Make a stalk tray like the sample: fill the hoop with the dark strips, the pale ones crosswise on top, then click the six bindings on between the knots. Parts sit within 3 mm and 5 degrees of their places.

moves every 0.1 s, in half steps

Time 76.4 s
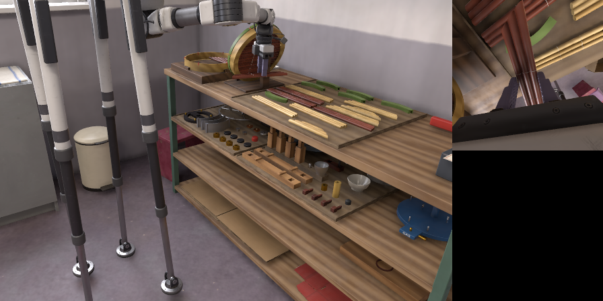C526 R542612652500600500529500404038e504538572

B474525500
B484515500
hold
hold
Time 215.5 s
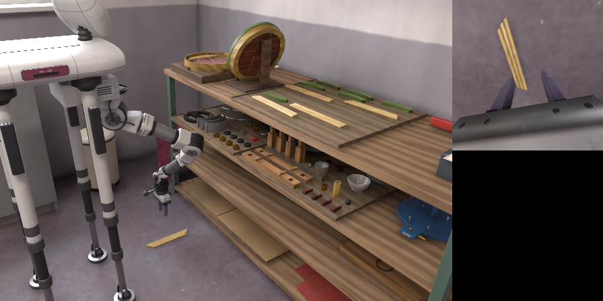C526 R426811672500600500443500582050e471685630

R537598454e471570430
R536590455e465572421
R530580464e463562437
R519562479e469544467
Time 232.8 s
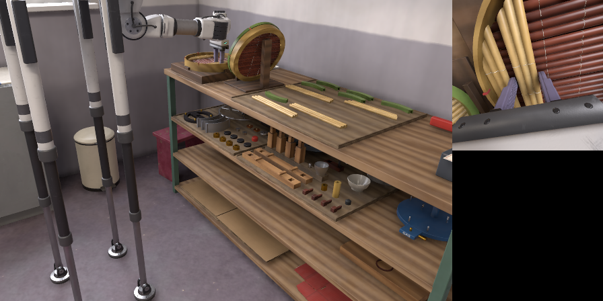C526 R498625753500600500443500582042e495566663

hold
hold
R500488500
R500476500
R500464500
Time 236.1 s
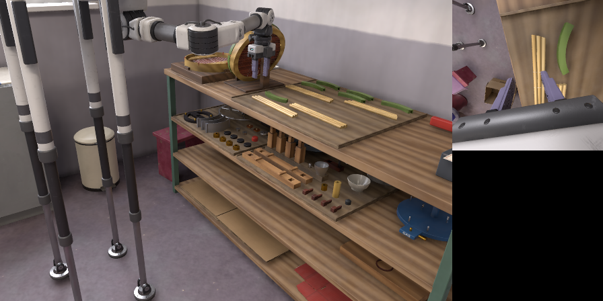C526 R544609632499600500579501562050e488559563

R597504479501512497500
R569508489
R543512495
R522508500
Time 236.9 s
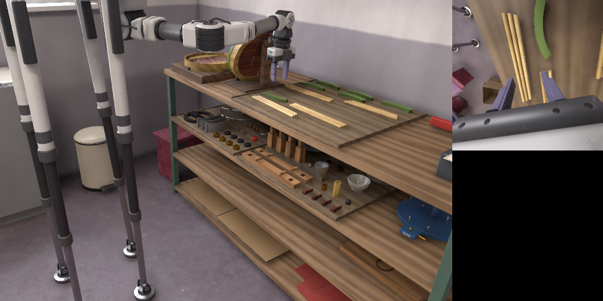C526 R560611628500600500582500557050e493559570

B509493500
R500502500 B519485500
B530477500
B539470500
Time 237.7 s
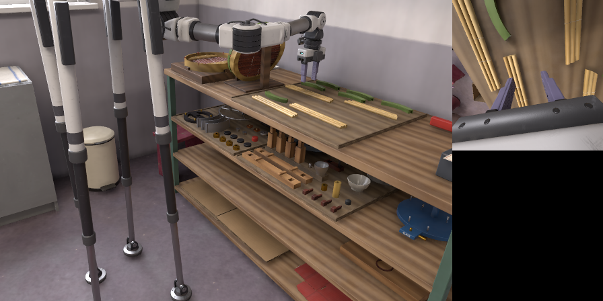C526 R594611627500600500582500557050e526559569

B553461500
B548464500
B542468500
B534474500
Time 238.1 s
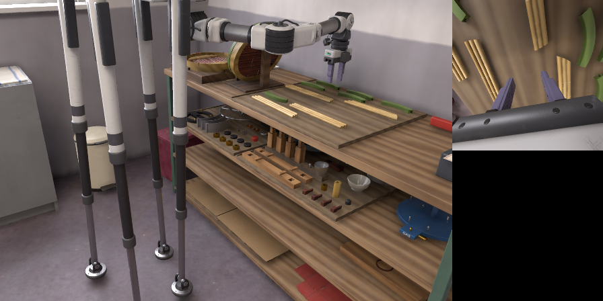C526 R619612627500600500582500557050e551559568

B525481500
B514489500
hold
hold
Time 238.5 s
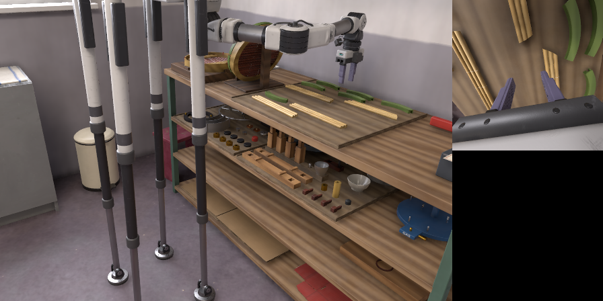C526 R628612627500600500582500557050e560559568

hold
hold
hold
hold
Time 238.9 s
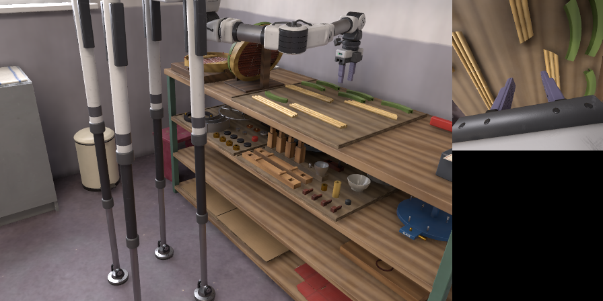C526 R627611627500600500582500557050e559559568

hold
hold
hold
R516494496
R537486491
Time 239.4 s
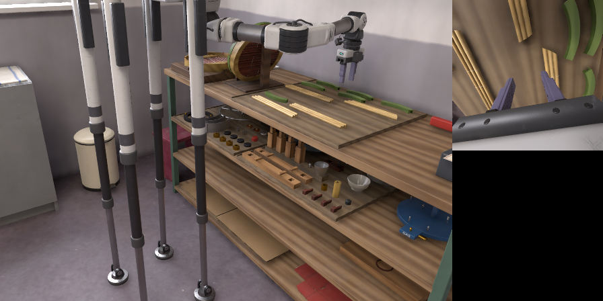C526 R629611626500600500582500557050e560559568

R571488484
R597500478500498500500
R607526476
R599552479499496498500
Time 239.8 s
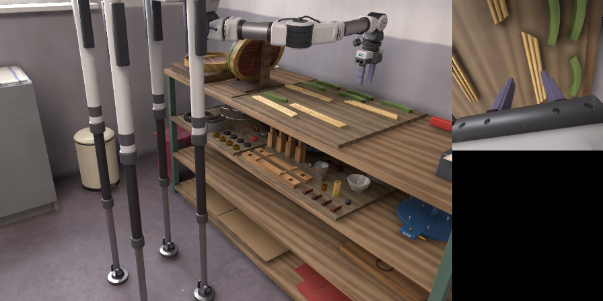C526 R648613622499600500581501558050e566557580

R569572484
R537576491
R513562495
R506542498
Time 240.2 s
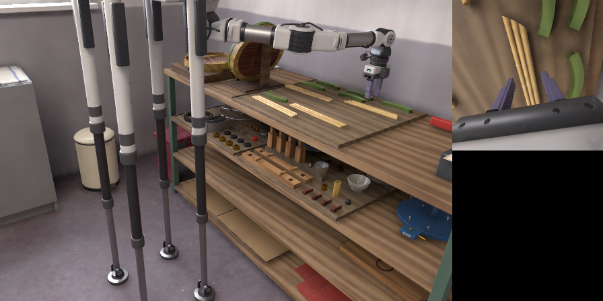C526 R654626620499600500581501559050e570563590

R502522499
hold
hold
hold
R502514488500502500500
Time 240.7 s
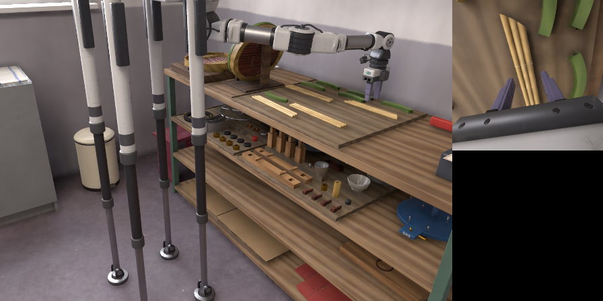C526 R655628620500600500581500559050e570564591

R503530477500506500500
R504540479
R503540490
R500532500
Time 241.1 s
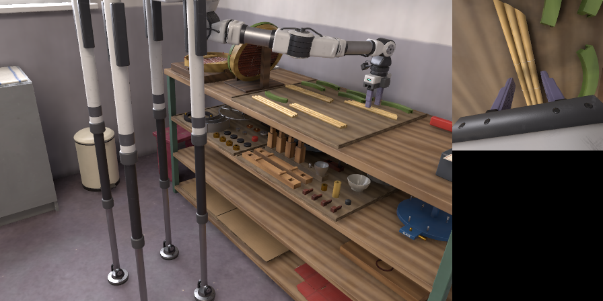C526 R655635616500600500582500557050e570568591

R500524500
R501512502
hold
hold
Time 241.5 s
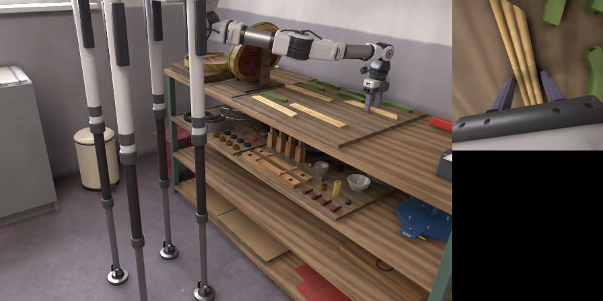C526 R655638617500600500582500557050e570569591

R500500500500500500479
hold
hold
hold
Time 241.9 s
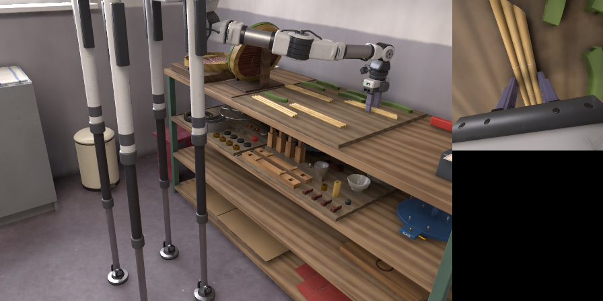C526 R655638617500600500582500557038e570569591

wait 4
R500486500
R500472500
R500452500
R498440501
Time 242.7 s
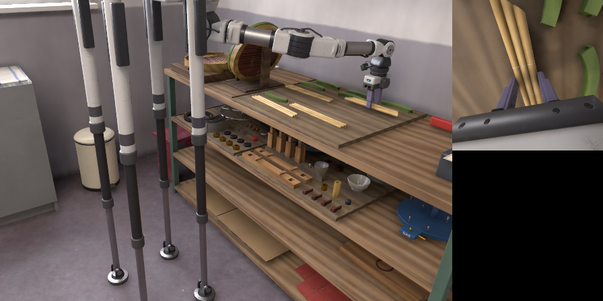C526 R655635617500600500582500557038e570567590

R491424504500496500500
R477418512500488500500
R446418527500468500500
R416428543501450502500
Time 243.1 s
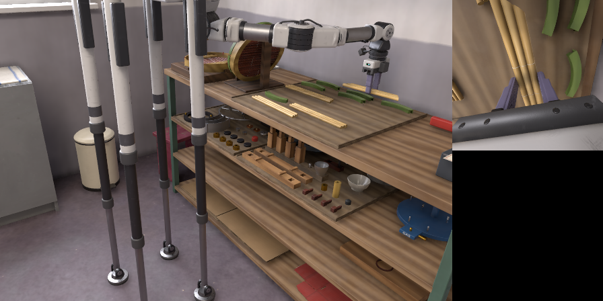C526 R652619618501600500579500562038e568559583

R395448556501438502500
R385470562501434502500e473498444
R380490565501434502500e475508454
R379498563499434503500
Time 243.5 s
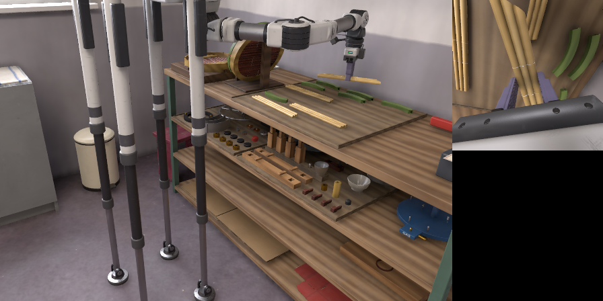C526 R628610631501600500541499591038e562557571

R381500562499436503500
R383502563501438502500
R395504556501452502500
R412506549501466502500
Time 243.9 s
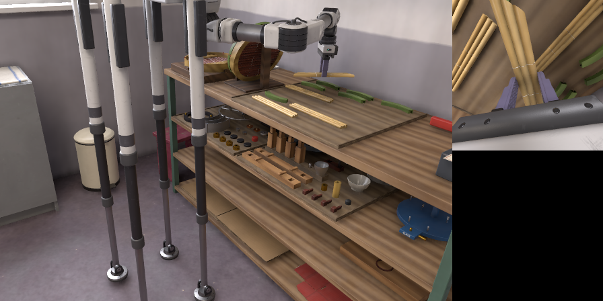C526 R606609644501600500501500600038e559558567

R438510534
R462514522501494502500
R485510511e501516502
R495504504e500508500
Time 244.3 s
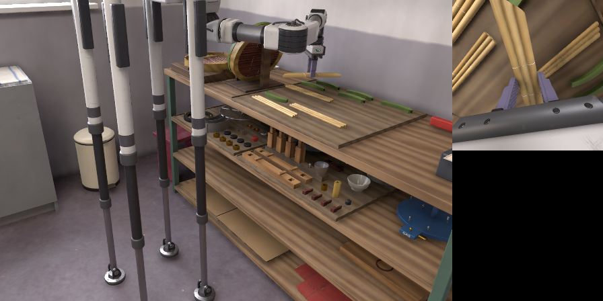C526 R597611649500600500494500600038e559559567

Re501504502
hold
hold
B498502500
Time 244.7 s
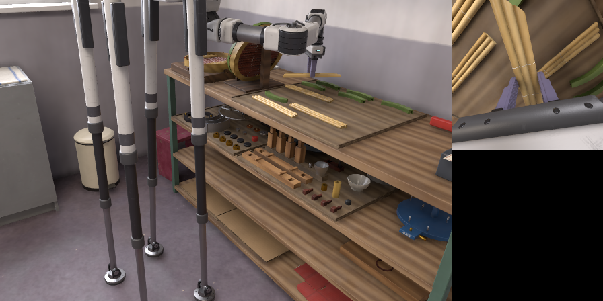C526 R597611649500600500494500600038e559560568

B491508500
B481517500
B472526500
B464533500
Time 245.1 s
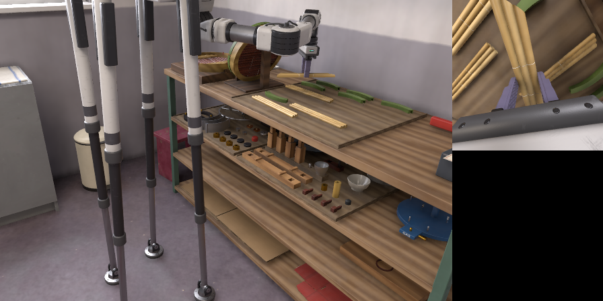C526 R588612650500600500494500600038e551560569

B459537500
B457539500
B457539500
B460537500
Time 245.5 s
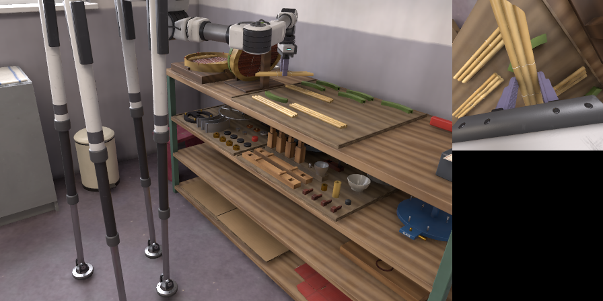C526 R568611652500600500494500600038e528560571

B465532500
B473525500
B482516500
B492507500
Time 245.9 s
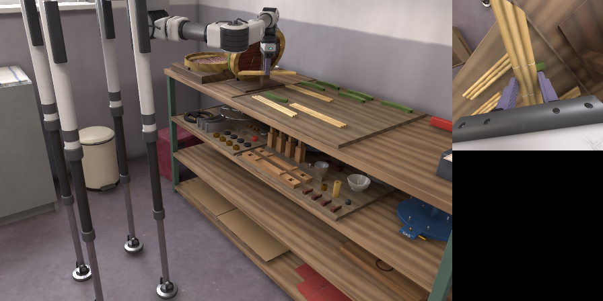C526 R550611654500600500494500600038e512560573

hold
hold
hold
hold
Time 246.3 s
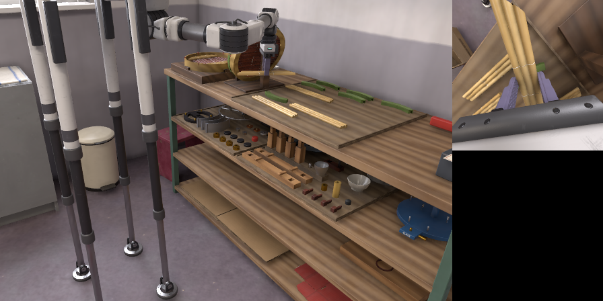C526 R549612654500600500494500600038e512560573

hold
hold
R483488501
R461472501
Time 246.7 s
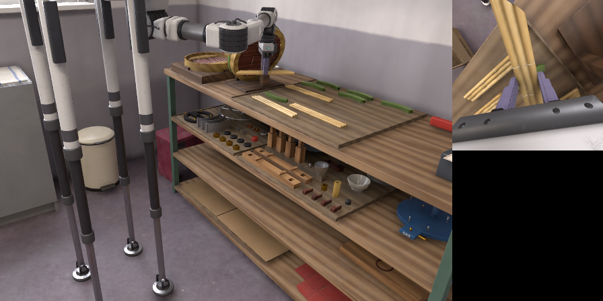C526 R547610654500600500494500600038e511560573

R427458502
R402452504
R382450507
R376450510499500503500
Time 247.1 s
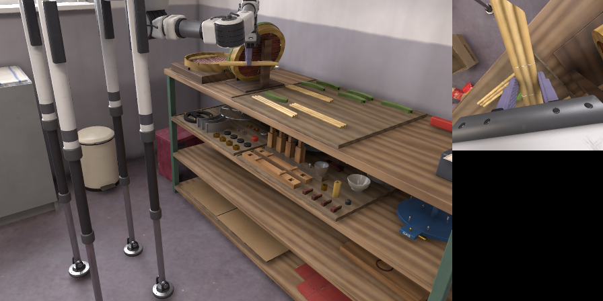C526 R527600656501600500494500600038e509555569

R374450515e494434500
R374452519e497424510
R374454526e508438525
R375456532
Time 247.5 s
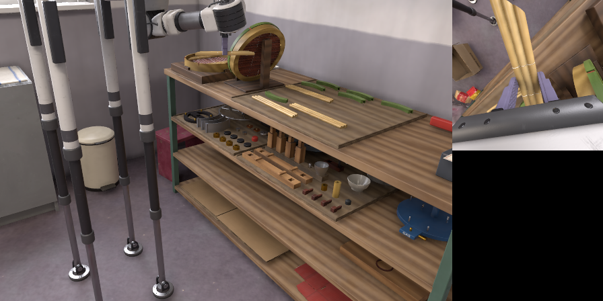C526 R502590660501600500494500600038e508543570

R378456539499500503500
R378460546
R381464558e540446609
R388470570e539446631
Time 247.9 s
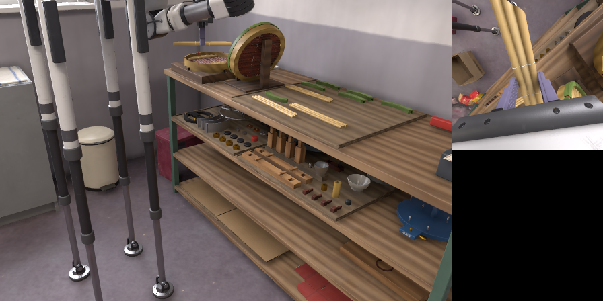C526 R478583670501600500494500600038e515532586

R396476584e531444654
R406482597e525462671
R422492610e521498682
R437504621e507508674
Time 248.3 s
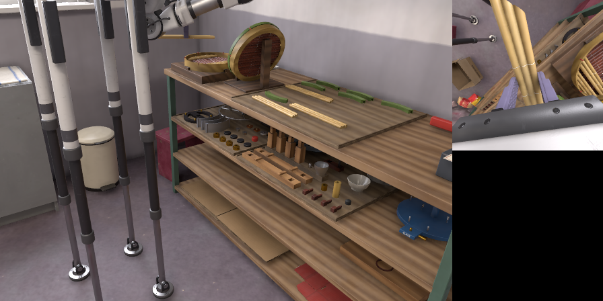C526 R461580690500600499494501600038e520524619

R458514630503494501500
R475522634502488499500
R493528635502482499500
R505534634503476501500
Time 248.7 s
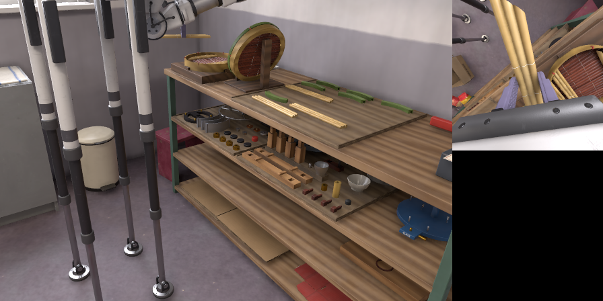C526 R457585716500600499485501599038e517526648

R518540633503472501500
R527542629503472501500
R535544626502472499500
R540548624504472498500
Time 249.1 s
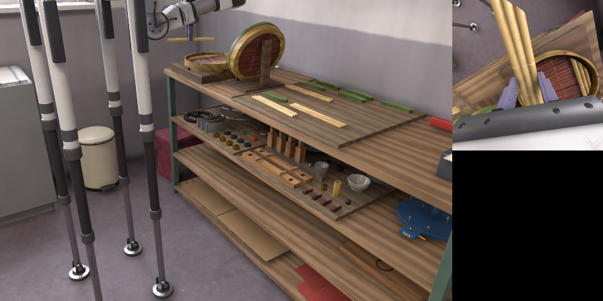C526 R461592739499600499468501595038e512534665

R546550624504472498500
R551552619503472501500
R554554616503472501500
R555558612504474498500
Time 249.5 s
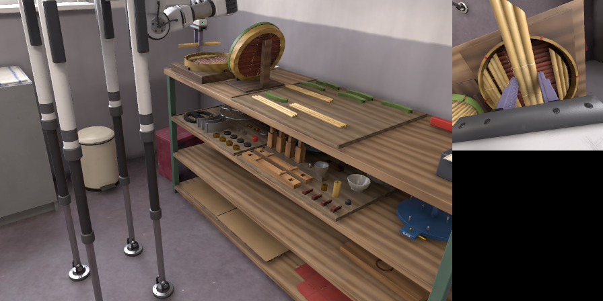C526 R472604765499600499448500586038e505543679

R548558595504482498500
R539554575
R527548545501496497500
R513538521
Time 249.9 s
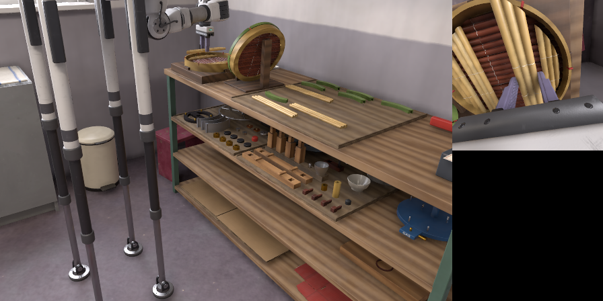C526 R479614777500600499443501582038e496550689

R504522505
hold
R500502500
hold
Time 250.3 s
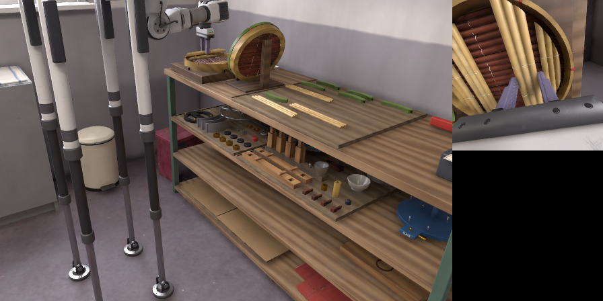C526 R479616778500600500443500582038e496552690

hold
hold
R502500499
hold
R502500499
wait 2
R507502501
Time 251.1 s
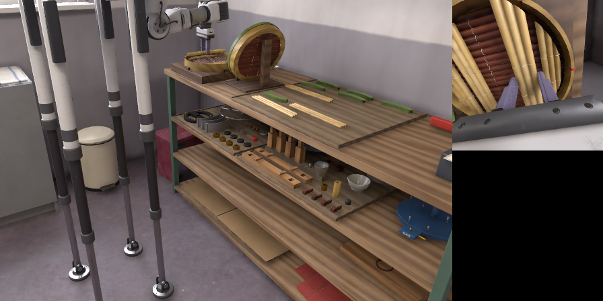C526 R480616778500600500443500582038e496552690

R512504504500502500500
R510506504
R503510503
R500516500
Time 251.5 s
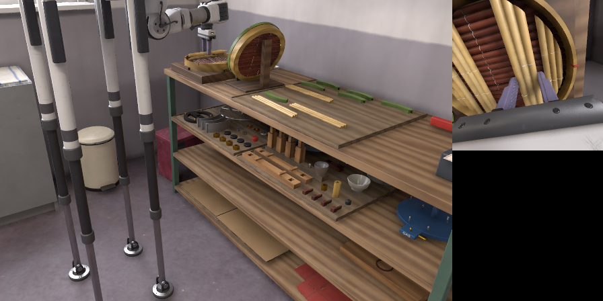C526 R481618778500600500444500583038e496552690

R500522500
R500530500
R499538503
R493530509
